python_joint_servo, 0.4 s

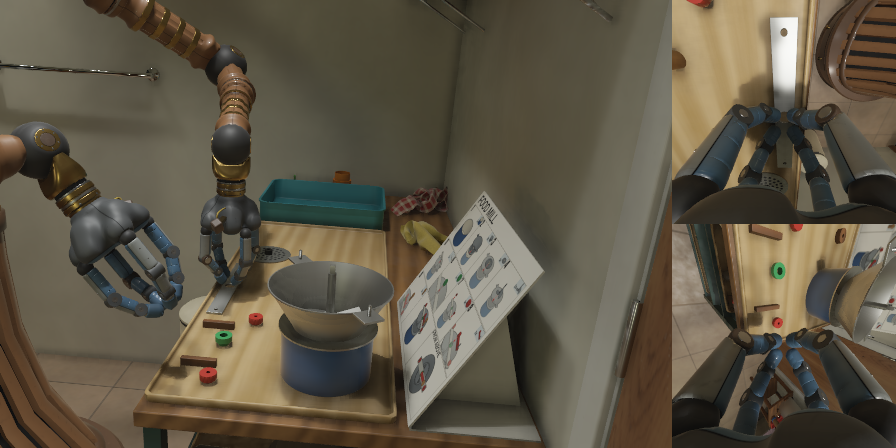R joints 79 51 -129 133 5 -73 102, 545 -166 935, 62 10 -78, 68 -56 47, 16, tips 0 -17 178, 18 0 179, 0 18 179, -17 1 179. L joints 53 64 -119 111 -126 75 -56, 517 171 838, 0 -1 -100, -59 -80 1, 20, tips 0 19 179, 20 0 179, 0 -20 179, -20 0 179. Torso joints 485. Base. Camera 958 -901 1337, -19 93 -31, 97 22 6
right.servo_j([1.381, 0.894, -2.245, 2.317, 0.079, -1.277, 1.784])
right.gripper.move(0.016)
right.move_thumb(0.000, -0.017, 0.178)
right.move_index(0.018, 0.000, 0.179)
right.move_middle(0.000, 0.018, 0.179)
right.move_ring(-0.017, 0.001, 0.179)
left.servo_j([0.917, 1.123, -2.082, 1.940, -2.193, 1.304, -0.981])
left.gripper.move(0.020)
left.move_thumb(0.000, 0.019, 0.179)
left.move_index(0.020, 0.000, 0.179)
left.move_middle(0.000, -0.020, 0.179)
left.move_ring(-0.020, 0.000, 0.179)
torso.move(0.485)
base.move(0.000, 0.000, 0.000)

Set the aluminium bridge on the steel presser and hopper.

right.move_ring(-0.018, 0.000, 0.180)
left.servo_j([0.914, 1.114, -2.093, 1.924, -2.203, 1.289, -0.983])
left.gripper.move(0.005)
left.move_thumb(0.000, 0.014, 0.177)
left.move_index(0.013, 0.000, 0.176)
left.move_middle(0.000, -0.013, 0.176)
left.move_ring(-0.013, 0.000, 0.176)
